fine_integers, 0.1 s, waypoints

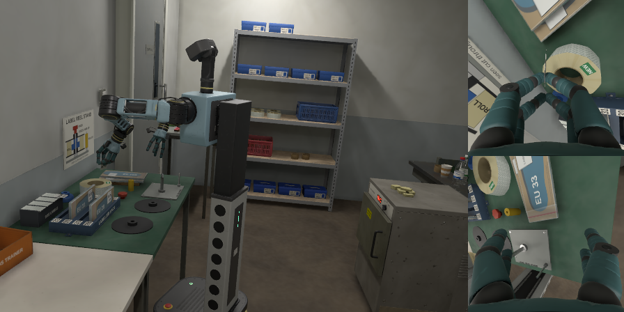R 418 -127 981, 4 45 -89, 21 -87 -44, 112, tips 19 -66 131, 19 66 131, -19 66 131, -19 -66 131. L 543 153 963, 43 26 -86, -90 18 -39, 0, tips 19 4 131, 19 -7 131, -19 -6 130, -19 5 130. Base. Camera -783 1649 1533, 36 -90 -25, -92 -39 8
41769,-12733,98104,-26592,-2720,-1178,11170,1866,-6628,13096,1857,6601,13094,-1857,6570,13102,-1857,-6595,13135,54288,15255,96312,-17310,19650,-1252,0,1857,381,13118,1857,-744,13145,-1857,-574,13000,-1857,528,13018,0,0,0

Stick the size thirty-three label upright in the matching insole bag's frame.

41727,-12718,98181,-26531,-2681,-1161,11170,1865,-6625,13100,1857,6567,13092,-1857,6538,13098,-1857,-6588,13141,55827,10801,95592,-12301,23040,1400,0,1857,-716,12585,1857,965,12291,-1857,791,12301,-1857,-803,12333,-26,0,0
